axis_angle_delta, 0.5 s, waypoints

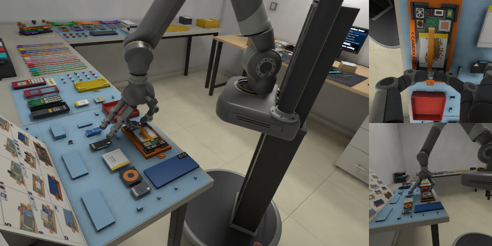R 419 260 40, 1 0 -100, 50 86 1, 12, tips 0 -19 158, 30 125 157, 0 17 160, -30 124 157. Base. Camera 47 863 534, 25 -79 -56, -92 -37 10

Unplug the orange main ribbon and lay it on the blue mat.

position: -0.1 -0.1 -1.4; rotation: -0.82 0.54 0.17 0.5; gripper: 1.3; thumb: 0.0 0.0 0.0; index: 0.0 0.0 0.0; middle: 0.0 0.0 0.0; ring: 0.0 0.0 0.1
base: 0.0 0.0 0.0
